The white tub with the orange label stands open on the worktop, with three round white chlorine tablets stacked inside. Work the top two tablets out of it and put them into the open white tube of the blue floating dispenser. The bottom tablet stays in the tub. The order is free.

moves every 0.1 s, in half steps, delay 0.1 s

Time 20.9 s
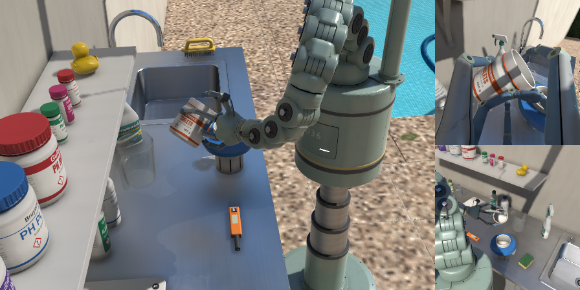C535 R475692549435528571563572530102t500443695i571477691m532544696r465548695l537512615e548622494

R501496465523480481500
R500500467523480481500
R502504468525480482500
R504508470525480484500
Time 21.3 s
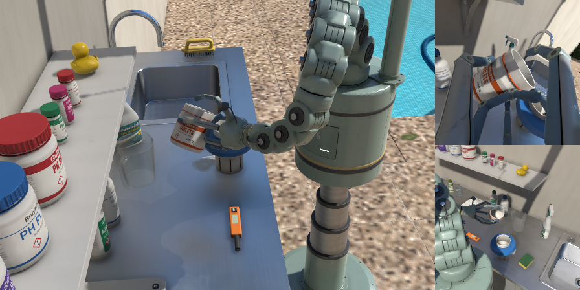C535 R475691543429526566566558548102t500443695i571477691m532544696r465548695l537512615e551623493

R501514471525480484500
R502526476526480486500
R501540480526480486500
R503562482526480488500
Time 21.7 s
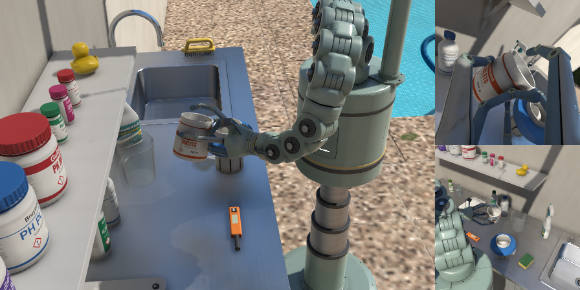C535 R475697536422521559562537569102t500443695i571477691m532544696r465548695l537512615e556632490

R501582488525480490500
R500596492525480490500
R501602494525482490500
R501606494525482492500
